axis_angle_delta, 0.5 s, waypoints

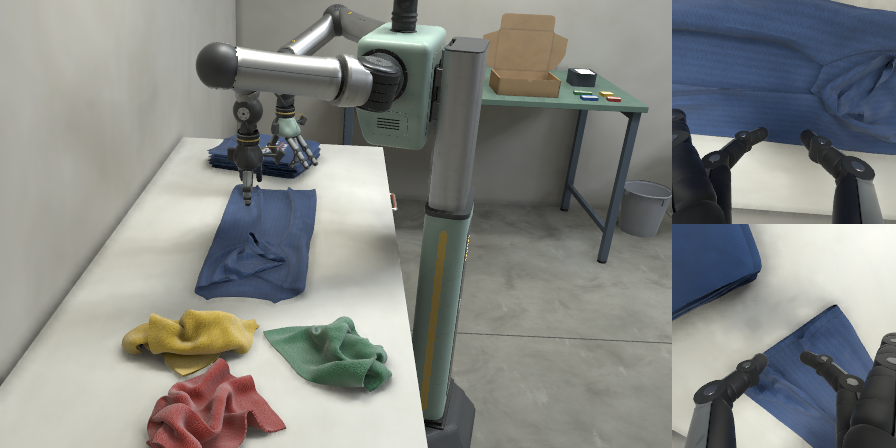R 433 -195 900, -1 0 -100, -95 32 1, 36, tips 0 -28 145, 23 102 129, 0 26 147, -23 103 129. L 406 168 922, 0 0 -100, -31 95 0, 36, tips 0 28 145, 23 -102 129, 0 -26 146, -23 -103 129. Base. Camera -256 1768 1625, 23 -88 -41, -96 -27 5

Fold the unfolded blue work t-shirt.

right position: -4.1 -0.9 0.1; rotation: -0.01 0.00 -1.00 34.6; gripper: 3.6; thumb: 0.0 0.0 0.0; index: 0.0 0.0 0.1; middle: 0.0 0.0 0.0; ring: 0.0 0.1 0.0
left position: 7.4 -10.8 0.0; rotation: 0.01 -0.04 1.00 14.9; gripper: 3.6; thumb: 0.0 0.0 0.0; index: 0.0 0.0 0.0; middle: 0.0 0.0 0.0; ring: 0.0 0.0 0.0
base: 0.0 0.0 0.0
